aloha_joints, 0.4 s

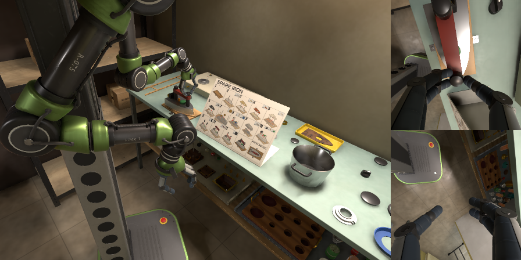R joints -3 -48 130 0 -104 1, 161 -217 152, 31 1 -95, 95 4 31, 49, tips 0 -34 146, 12 32 147, -12 32 147. L joints 42 -9 104 23 -64 142, 387 451 145, -1 -1 -100, 99 16 -1, 20, tips 0 22 143, 12 -14 145, -12 -16 146. Torso joints 827. Base. Camera 13 -731 775, 28 76 -59, 95 -31 4
[0.741, -0.149, 1.819, 0.403, -1.108, 2.481, 0.16, 0.000, 0.022, 0.143, 0.012, -0.014, 0.145, -0.012, -0.016, 0.146, -0.052, -0.841, 2.273, 0.003, -1.818, 0.013, 0.39, 0.000, -0.034, 0.146, 0.012, 0.032, 0.147, -0.012, 0.032, 0.147, 0.827, 0.000, 0.000, 0.000]

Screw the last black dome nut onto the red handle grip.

[0.672, -0.177, 1.844, 0.130, -0.977, 2.930, 0.12, 0.000, 0.017, 0.143, 0.012, -0.010, 0.144, -0.012, -0.010, 0.144, -0.054, -0.840, 2.273, 0.004, -1.818, 0.015, 0.39, 0.000, -0.034, 0.146, 0.012, 0.033, 0.147, -0.012, 0.033, 0.147, 0.827, 0.000, 0.000, 0.000]
